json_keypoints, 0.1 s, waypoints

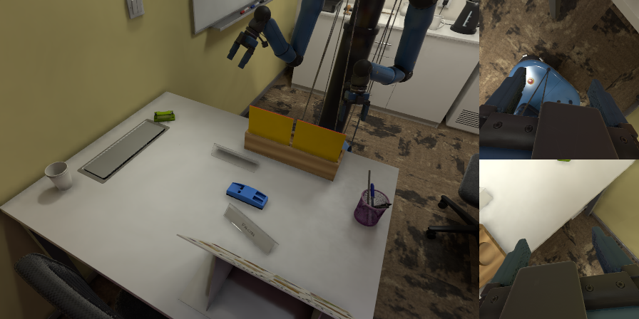R 441 -422 557, 50 -28 -82, -50 -87 -1, 94. L 322 137 379, 22 14 -97, 54 -84 0, 94. Base. Camera 1561 218 1144, -64 -34 -68, -50 87 3
{"right": {"points": [381.1, -388.5, 655.2, 469.9, -373.2, 557.7, 413.0, -471.5, 556.6]}, "left": {"points": [295.2, 120.0, 495.3, 352.1, 88.7, 379.4, 291.0, 184.9, 379.5]}, "base": [0.0, 0.0, 0.000]}

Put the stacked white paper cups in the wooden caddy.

{"right": {"points": [380.9, -390.2, 654.8, 469.7, -374.9, 557.3, 413.2, -473.5, 556.6]}, "left": {"points": [296.6, 117.9, 495.5, 352.8, 86.2, 379.4, 292.3, 182.8, 379.7]}, "base": [2.2, -26.4, 0.052]}
